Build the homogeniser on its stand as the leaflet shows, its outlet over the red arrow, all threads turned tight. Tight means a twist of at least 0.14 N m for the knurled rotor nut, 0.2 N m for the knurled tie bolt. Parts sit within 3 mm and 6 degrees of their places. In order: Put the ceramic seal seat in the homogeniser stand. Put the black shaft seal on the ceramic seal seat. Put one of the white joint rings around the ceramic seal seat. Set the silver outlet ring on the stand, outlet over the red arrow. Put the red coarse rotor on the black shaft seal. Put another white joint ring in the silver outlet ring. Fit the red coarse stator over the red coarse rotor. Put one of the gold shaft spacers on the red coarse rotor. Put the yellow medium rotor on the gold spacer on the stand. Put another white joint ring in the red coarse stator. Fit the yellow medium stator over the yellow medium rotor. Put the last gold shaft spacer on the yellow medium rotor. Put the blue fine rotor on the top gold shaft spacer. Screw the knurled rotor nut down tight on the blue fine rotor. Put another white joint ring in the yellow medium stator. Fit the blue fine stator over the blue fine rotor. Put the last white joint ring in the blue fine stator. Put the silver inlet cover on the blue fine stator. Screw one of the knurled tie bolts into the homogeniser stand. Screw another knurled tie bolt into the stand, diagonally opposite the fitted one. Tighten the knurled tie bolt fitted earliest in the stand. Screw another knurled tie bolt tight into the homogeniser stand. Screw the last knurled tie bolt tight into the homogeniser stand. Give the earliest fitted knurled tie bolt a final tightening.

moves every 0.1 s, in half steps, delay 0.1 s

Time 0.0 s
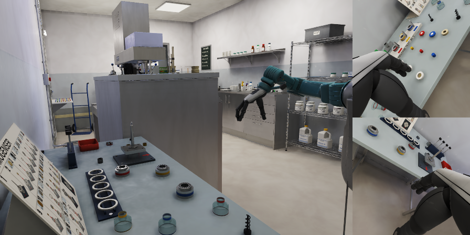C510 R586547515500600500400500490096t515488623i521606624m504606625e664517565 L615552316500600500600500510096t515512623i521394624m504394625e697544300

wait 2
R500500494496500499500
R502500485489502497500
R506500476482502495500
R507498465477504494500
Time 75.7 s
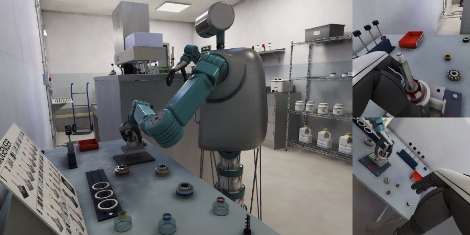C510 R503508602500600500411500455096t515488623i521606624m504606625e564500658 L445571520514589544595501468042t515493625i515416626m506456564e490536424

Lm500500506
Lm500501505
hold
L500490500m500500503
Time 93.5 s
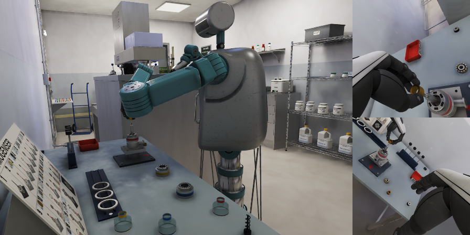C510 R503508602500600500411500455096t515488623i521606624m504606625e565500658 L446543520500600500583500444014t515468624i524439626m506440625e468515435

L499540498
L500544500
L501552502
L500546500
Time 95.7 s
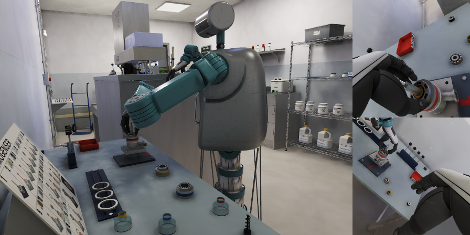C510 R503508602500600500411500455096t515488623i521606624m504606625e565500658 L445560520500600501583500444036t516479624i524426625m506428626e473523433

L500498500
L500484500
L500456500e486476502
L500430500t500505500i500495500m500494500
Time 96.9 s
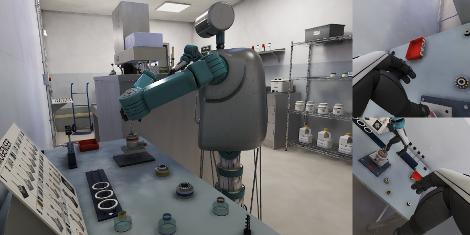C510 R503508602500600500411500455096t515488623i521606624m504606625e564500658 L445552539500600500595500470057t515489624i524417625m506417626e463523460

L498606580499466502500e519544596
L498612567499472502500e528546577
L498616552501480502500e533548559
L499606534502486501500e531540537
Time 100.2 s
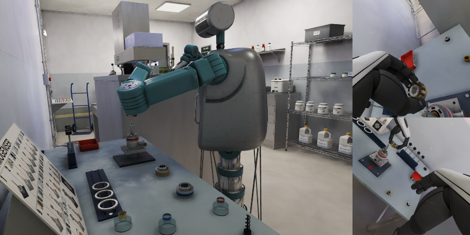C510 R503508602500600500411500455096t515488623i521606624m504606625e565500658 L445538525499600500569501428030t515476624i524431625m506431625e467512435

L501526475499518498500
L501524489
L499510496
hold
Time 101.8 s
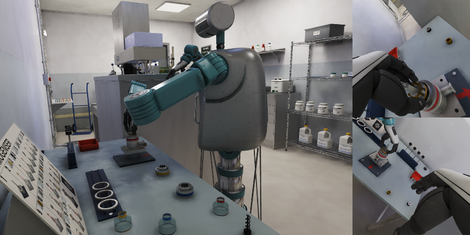C510 R503508602500600500411500455096t515488623i521606624m504606625e564500658 L445560520500600499561500421030t515476624i524431625m506431625e474520429

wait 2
L500500500t500493499i500503500m500503499
Lt499500500i500501500m500501500
Lt500501500i500499500m500499500
Lt500501500i500498500m500498500
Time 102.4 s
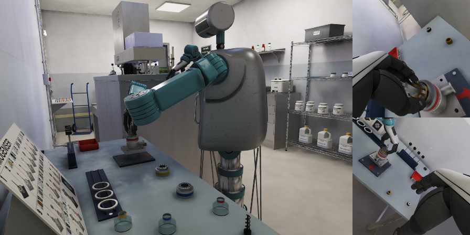C510 R503508602500600500411500455096t515488623i521606624m504606625e564500658 L445560520500600500561500421033t515478624i524430625m506430625e474520429

Lt500502500i500497500m500498500
Lt500503500i500497500m500497500
Lt500508500i500492500m500491500
hold
Li500494500
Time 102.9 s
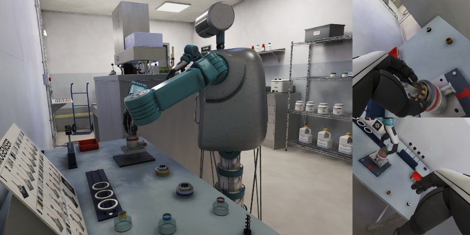C510 R503508602500600500411500455096t515488623i521606624m504606625e564500658 L445560520500600499561500421041t515482624i524426625m506425626e474520429

hold
hold
hold
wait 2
L500486500
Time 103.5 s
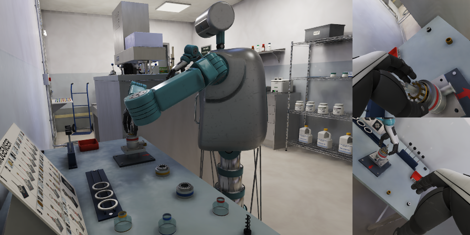C510 R503508602500600500411500455096t515488623i521606624m504606625e564500658 L445560520500600499561500421052t515486624i524420625m506420625e474520429

L500460500
L500436500
L500420500e481462505
L500426494499496498500t500505500i500495500m500496500
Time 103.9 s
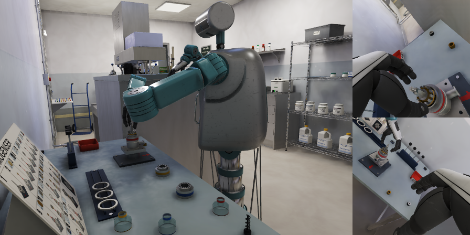C510 R503508602500600500411500455096t515488623i521606624m504606625e564500658 L445550520500600500561500421052t515487624i524420625m506420625e472518430

L497446482500490500500t500510500i500490500m500490500
L493474460500480500500t500511500i500489500m500489500
L487498433500468500500i500493500
L483518411500456500500
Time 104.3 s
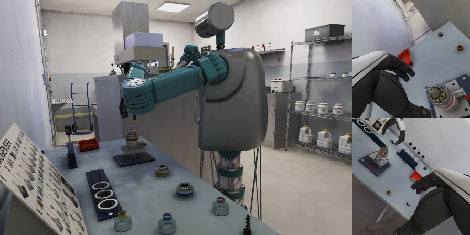C510 R503508602500600500411500455096t515488623i521606624m504606625e564500658 L444541512500600500572500430073t515497624i524409625m506409626e473511425

L479532396500448500500
L479542390500444500500
L479548390500444500500
L479554391500444500500
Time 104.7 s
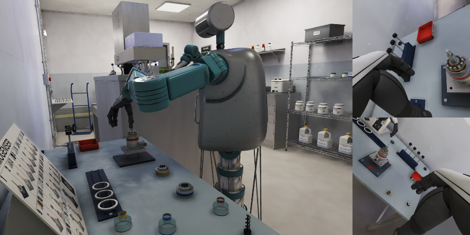C510 R503508602500600500411500455096t515488623i521606624m504606625e564500658 L440548492500600500591500458075t515498624i524408626m506408625e483508414

L479556391498446501500
L478558394498446501500
L479562396498448501500
L479566398500448500500
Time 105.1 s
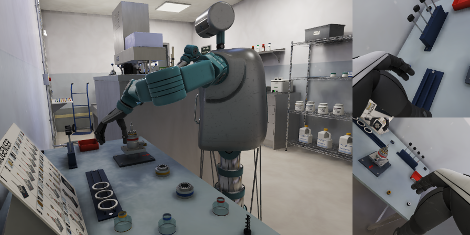C510 R503508602500600500411500455096t515488623i521606624m504606625e564500658 L436560470500600500600500496075t515498624i524408626m506408625e493503405

L482568399500450500500
L481572405499452502500
L484574415499456502500
L488568435500466500500
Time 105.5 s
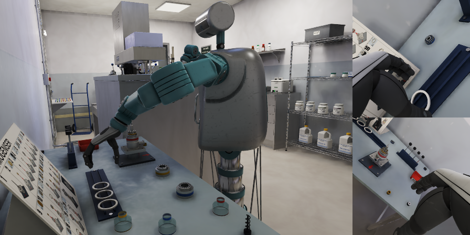C510 R503508602500600500411500455096t515488623i521606624m504606625e564500658 L431576447499600500594501535075t515498624i524408626m506408625e498503402

L493556460500480500500
L496538480498490501500
hold
hold
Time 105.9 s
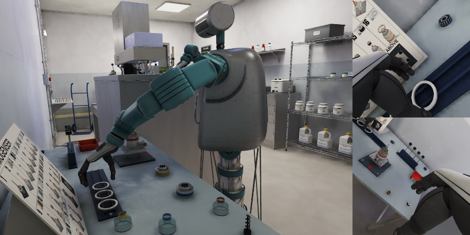C510 R503508602500600500411500455096t515488623i521606624m504606625e564500658 L430585442499600500590501544075t515498624i524408626m506408625e497506403

hold
hold
L501512504t500497500i500502500m500503500
L502524506502500499500t500495500i500504500m500505500
L501526504t500495500i500505500
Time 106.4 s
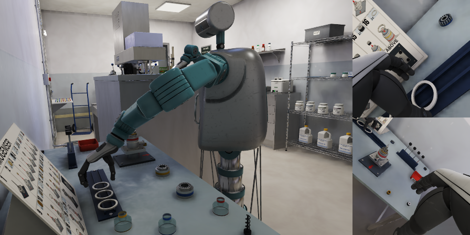C510 R503508602500600500411500455096t515488623i521606624m504606625e564500658 L430586442499600499590501544073t515497624i524409625m506409625e497507403

L501520504t500493500i500506500m500507500e493502504
L501512502t500489500i500510500m500511500e493500504
Lt500489500i500512500m500512500
Lt500499500i500503500m500503500
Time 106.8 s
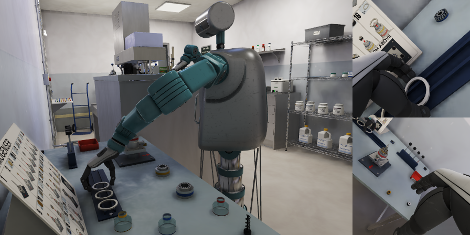C510 R503508602500600500411500455096t515488623i521606624m504606625e564500658 L430590443500600500590500544054t515488624i524419626m506419626e496508404

Lt500497500m500500499
Lt500492500i499499500m500501499
L501496502t501489499i499503500m500503499
L502476506500502500500t501491499m500504499
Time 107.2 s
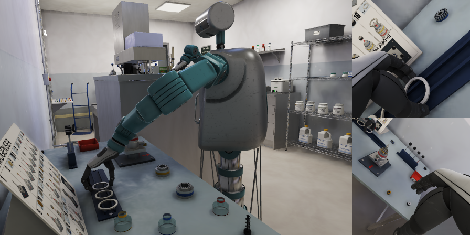C510 R503508602500600500411500455096t515488623i521606624m504606625e564500658 L430590443500600500590500544052t515487625i524419626m506419625e496508404

L501452512500504500500t500490499i500507499m500507499
L506430536500512500500m500508499
L514420563499518498500
L516418585499524498500
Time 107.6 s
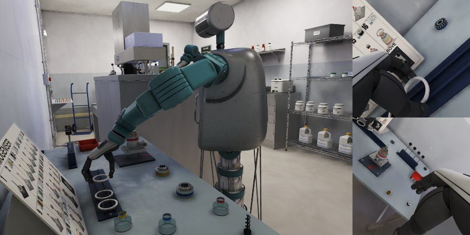C510 R503508602500600500411500455096t515488623i521606624m504606625e564500658 L431579448499600500592500539051t515486625i524421625m506420625e496504403

L517422595500528500500
L518424599500530500500
L521428602500530500500
L521432604500530500500
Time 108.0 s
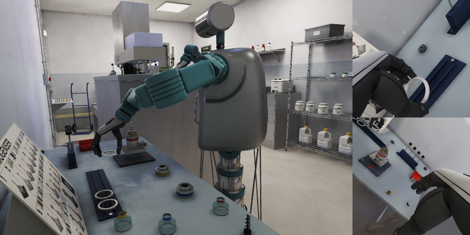C510 R503508602500600500411500455096t515488623i521606624m504606625e564500658 L435564465500600500597501523051t515487625i524421625m506421625e492506406

L520436607500532500500
L519438609499532498500e435524564
L522442612499532498500e432520574
L522448614500532500500e433516586
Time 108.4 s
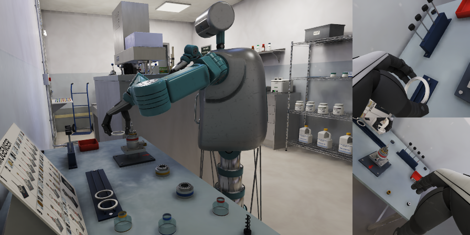C510 R503508602500600500411500455096t515488623i521606624m504606625e564500658 L439550487500600500600500500051t515487625i524421625m506421625e481512416

L522456614500534500500e438512590
L519470605500532500500
L518488591500526500500
L512508563500518500500
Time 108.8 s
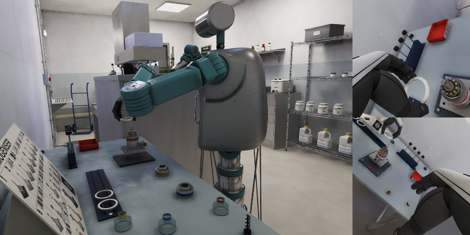C510 R503508602500600500411500455096t515488623i521606624m504606625e564500658 L444541513499600499597500474051t515487625i524421625m506421625e467515438

L506522536502510499500
L502520514502504499500
hold
hold
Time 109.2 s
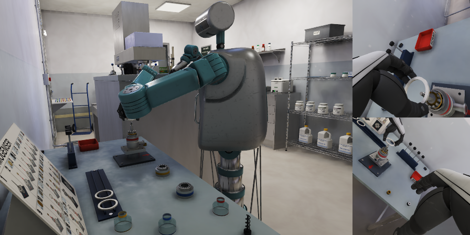C510 R503508602500600500411500455096t515488623i521606624m504606625e564500658 L445544520500600499595500468051t515487625i524421625m506421625e466517442

hold
L500518500
L500540500
L500560500498500501500
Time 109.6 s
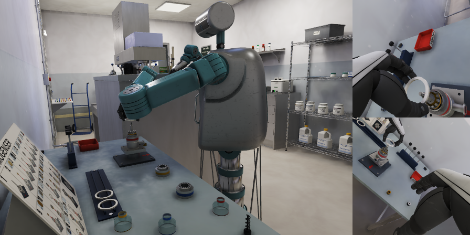C510 R503508602500600500411500455096t515488623i521606624m504606625e565500658 L445547520500600500595500468051t515487625i524421625m506421625e467519441

L500568500
L501562502
L501546502
L500534500
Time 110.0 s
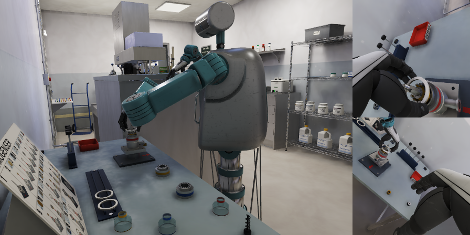C510 R503508602500600500411500455096t515488623i521606624m504606625e564500658 L445558520500600499595500468051t515487625i524421625m506421625e469524440

L500526500e503504495
L502516499
L500504500t501488499i499504500m500506499
hold
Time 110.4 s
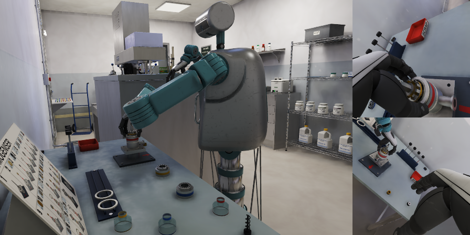C510 R503508602500600500411500455096t515488623i521606624m504606625e564500658 L445563520499600499595500468051t515487625i524421625m506421625e470525439

hold
Lt500494500i500502500m500503500
Lt500501500i500501500m500501500
Lt500501500i500499500m500499500
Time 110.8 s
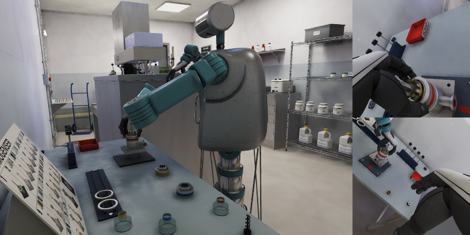C510 R503508602500600500411500455096t515488623i521606624m504606625e564500658 L446563520499600499595500468051t515487625i524421625m506420625e470525439

Lt500502500i500498500m500498500
Lt500502500i500497500m500498500
Lt500503500i500497500m500497500
Lt500507500i500492500m500492500
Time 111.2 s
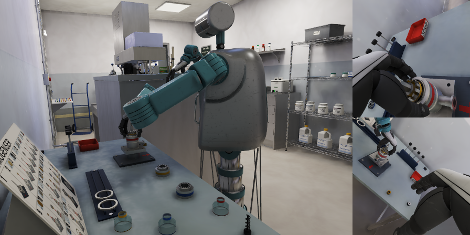C510 R503508602500600500411500455096t515488623i521606624m504606625e564500658 L446564520499600499595500468056t515489625i524419625m506418626e470525439

Lt500507500i500492500m500492500
hold
hold
hold
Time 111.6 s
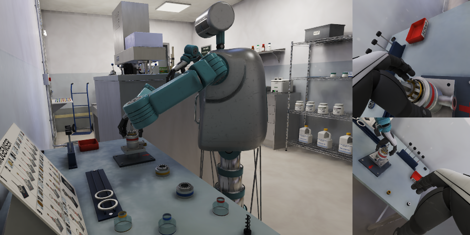C510 R503508602500600500411500455096t515488623i521606624m504606625e564500658 L446564520499600499595500468072t515497625i524410626m506410626e470525439

hold
L500484500
L500458500
L500428500
L501408502
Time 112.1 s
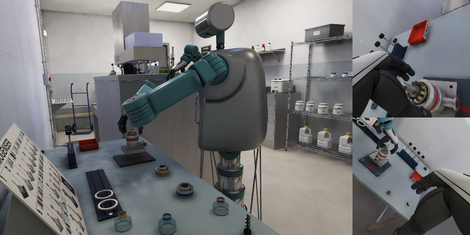C510 R503508602500600500411500455096t515488623i521606624m504606625e564500658 L445556520499600499595500468072t515497625i524410625m506410626e469522440

L499412496500504500500t500502500i500497500m500497500
L492432488498508501500
L484458465498518499500
L473480441499532498500
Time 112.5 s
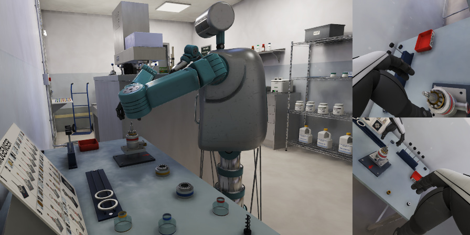C510 R503508602500600500411500455096t515488623i521606624m504606625e564500658 L444541517499600498592500462076t515499625i524407626m506407626e467515438

L468500416499548498500e560462383
L470512401499562498500
L477518398502572499500
L487524404502574499500
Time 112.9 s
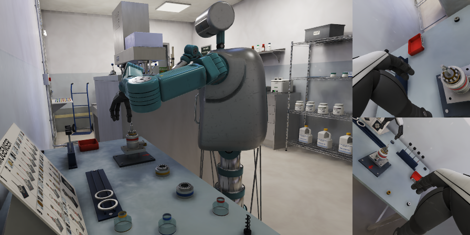C510 R503508602500600500411500455096t515488623i521606624m504606625e565500658 L439542501500600498574498432077t515499625i524407626m506407626e477509420

L498530411502574499500
L509536421500574500500
L520538430500576500500
L531540441500578500500
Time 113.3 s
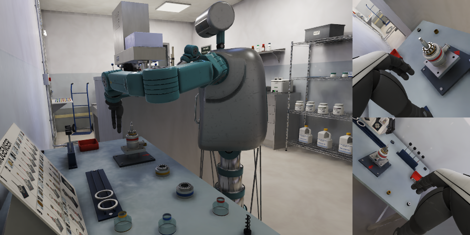C510 R503508602500600500411500455096t515488623i521606624m504606625e565500658 L439548483499600499529499404077t515499625i524407626m506407626e490502406

L544542450500578500500
L554544457499576498500
L565548467499576498500
L576552476498576499500
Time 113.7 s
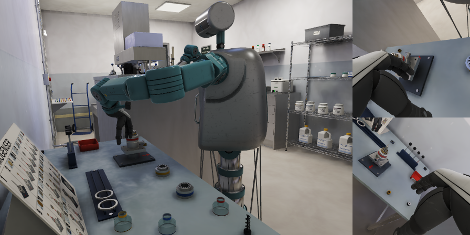C510 R503508602500600500411500455096t515488623i521606624m504606625e565500658 L450559472499600500468500405077t515499625i524407626m506407626e493503405

L590556487498576499500
L601560496498576499500
L603562504499572498500
L601562513499562498500
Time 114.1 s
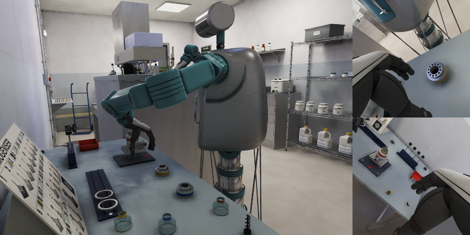C510 R503508602500600500411500455096t515488623i521606624m504606625e565500658 L467569470499600500428499430077t515499625i524407626m506407626e493505405

L585556515499548498500
L558546513500530500500
L531532508500514500500e494512508
L511516503
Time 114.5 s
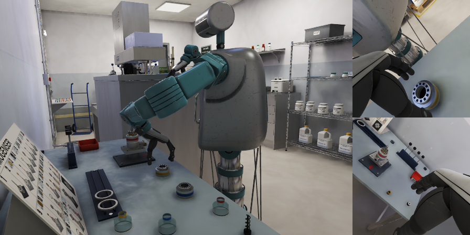C510 R503508602500600500411500455096t515488623i521606624m504606625e564500658 L483580473499600500411499455077t515499625i524407626m506407626e493511407

L502504501500502500500
hold
hold
L499516502t500499500i500502500m500502500
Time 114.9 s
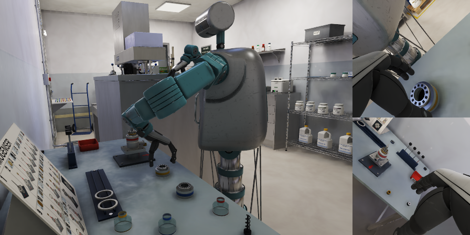C510 R503508602500600500411500455096t515488623i521606624m504606625e564500658 L484581473499600500410499456077t515499625i524407626m506407626e492511407

L499532504499498498500t500497500i500504500m500505500
L499538504i500505500
L499532504t500495500i500506500m500506500
L501520502t500490500i500510500m500510500
